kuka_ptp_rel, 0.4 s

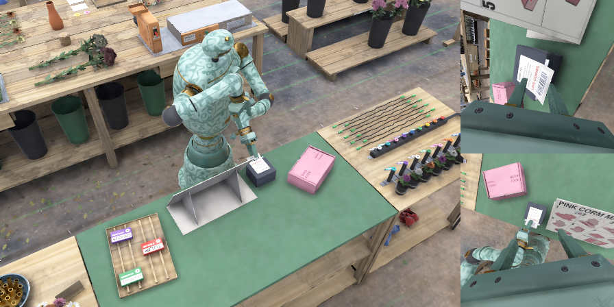R joints 154 60 -108 116 -99 114 -163, 408 -262 408, 25 9 -96, 2 -100 -8, 80. L joints 57 -8 -80 100 44 -107 5, 424 -180 100, 60 -35 -72, -62 35 -70, 40. Torso joints 293. Base. Camera 1049 -1451 1632, -35 58 -73, 86 51 -1

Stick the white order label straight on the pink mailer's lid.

L: PTP_REL {A1 -0.01, A2 -0.08, A3 0.08, A4 0.03, A5 0.09, A6 -0.20, A7 0.04}
L: GRIP(0.0)
